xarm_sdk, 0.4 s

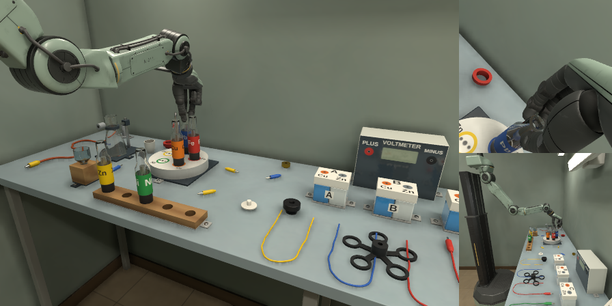R 775 80 174, 2 2 -100, 93 37 3, 14, tips 20 36 148, 32 69 150, 8 70 149, -13 52 68. Base. Camera 20 -583 427, 78 51 -37, 54 -84 -1
arm.set_servo_cartesian([774.6, 80.3, 174.0, 178.5, -0.6, 112.0])
arm.set_gripper_position(107)
arm.move_thumb(19.6, 36.0, 148.4)
arm.move_index(31.8, 69.5, 149.7)
arm.move_middle(8.2, 69.6, 149.0)
arm.move_ring(-13.4, 52.0, 67.6)
base.move(0.0, 0.0, 0.0)

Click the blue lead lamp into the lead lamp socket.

arm.set_servo_cartesian([776.7, 80.4, 176.9, 178.3, -0.6, 112.0])
arm.set_gripper_position(0)
arm.move_thumb(22.3, 66.9, 136.8)
arm.move_index(27.9, 55.2, 143.8)
arm.move_middle(7.3, 56.7, 142.5)
arm.move_ring(-13.4, 52.1, 67.6)
